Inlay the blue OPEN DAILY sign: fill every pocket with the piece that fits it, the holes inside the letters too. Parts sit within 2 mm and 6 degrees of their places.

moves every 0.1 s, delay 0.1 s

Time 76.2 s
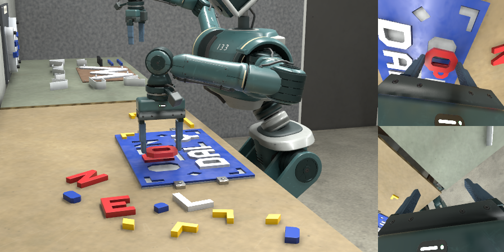C515 R444562786500600500524500597110e512527811 L481607557501600500403501476075e554564557

L502508493
L501505497
hold
hold
hold
L500502501500499500500
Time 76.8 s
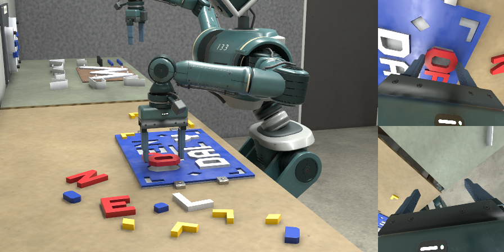C515 R444562786500600500524500597110e512527811 L482610554501600500403501474075e556565557

L501504501
L501506500
L500506500
L500505500
L500505500
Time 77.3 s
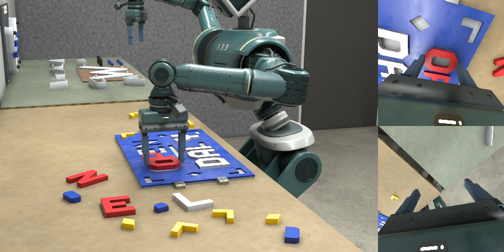C515 R444562786500600500524500597110e512527811 L482613554501600500404501473075e556566557

L500504500
L500503500
hold
hold
L500501500500500500510
L500501500500500500507
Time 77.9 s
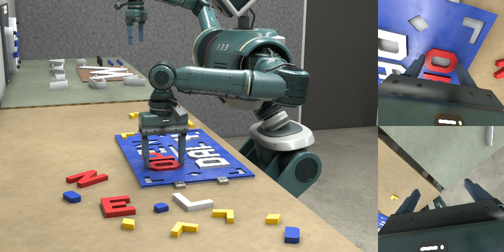C515 R444562786500600500524500597110e512527811 L482614554501600500404501473075e557566557

hold
hold
L500499500
L500494500
L500488502
